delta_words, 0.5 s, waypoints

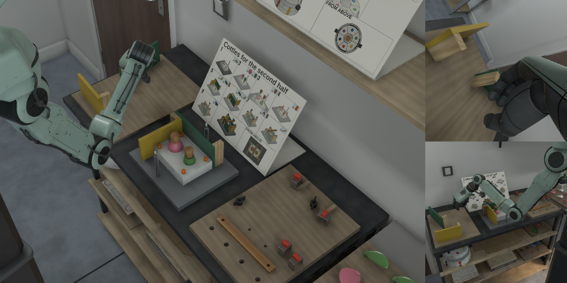R -251 1271 1515, 31 89 33, -73 1 68, 24, tips 19 34 149, 31 77 150, 8 78 150, -13 48 80. Camera 1434, 0 73 69, 100 0 0

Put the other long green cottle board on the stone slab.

R left 58 down 4 away 155 tipnear 4 ccw 6 tipleft 5 close 1t501500499i500499500m500500500r500500500
